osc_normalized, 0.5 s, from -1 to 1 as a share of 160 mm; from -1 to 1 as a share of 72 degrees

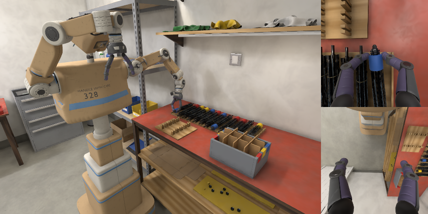R 282 33 1269, 0 0 -100, 0 100 0, 126, tips 0 -74 146, 0 74 147. L 118 592 851, 17 -43 -89, -98 -4 -17, 27, tips 0 24 145, 0 -19 146. Base. Camera 1049 -389 1447, -69 61 -39, 67 74 -4

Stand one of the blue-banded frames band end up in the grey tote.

[0.000, 0.000, 0.000, 0.000, 0.000, 0.000, -1.00, 0.000, 0.000, 0.000, 0.000, 0.000, 0.000, 0.008, 0.004, 0.377, -0.054, 0.110, -0.005, 0.83, 0.000, -0.012, -0.009, 0.000, 0.022, -0.016, 0.000, 0.000, 0.000]
